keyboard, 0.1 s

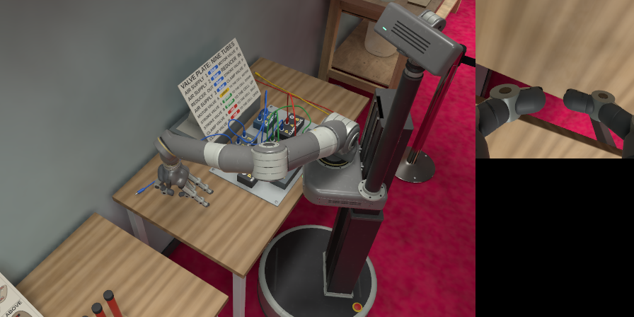R -229 1366 1054, 0 100 1, 98 0 -18, 17, tips 0 -21 158, 30 125 157, 0 19 161, -30 124 158. Base. Camera 2344, 0 74 67, 100 0 0

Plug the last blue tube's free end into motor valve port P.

> a18 f3 w17 k2 e6
